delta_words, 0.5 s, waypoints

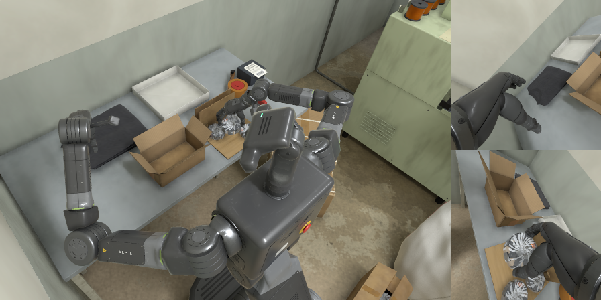R 77 1079 1016, 0 100 0, -99 0 10, 84, tips 15 -1 124, 24 98 125, 7 99 125, -10 42 56, -22 42 51. L -399 841 725, -6 98 19, 37 20 -91, 96, tips 15 12 123, 21 -106 124, 4 -106 125, -13 -107 122, -28 -104 102. Base. Camera 2049, 4 78 62, 100 -5 0

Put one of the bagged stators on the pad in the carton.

R left 104 up 29 near 55 tipaway 0 close 15t501522500i499490502m500488500r500500500l500500500 L left 1 down 1 tipaway 0 B500500500
